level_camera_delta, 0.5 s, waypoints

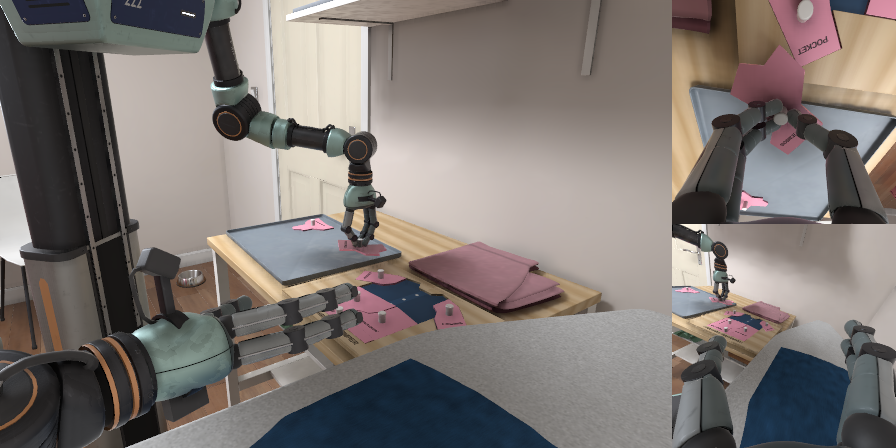R -51 203 384, 64 7 77, 75 -29 -60, 126, tips 0 -75 146, 12 74 147, -12 74 147. L 54 375 1064, -1 100 3, -80 1 -59, 4, tips 0 11 145, 12 -10 147, -12 -10 147. Base. Camera 457, 0 30 95, 100 1 0

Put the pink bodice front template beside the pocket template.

R500500500500500500500 L558501369503443499496t500496499i500501500m500504498 B500500500
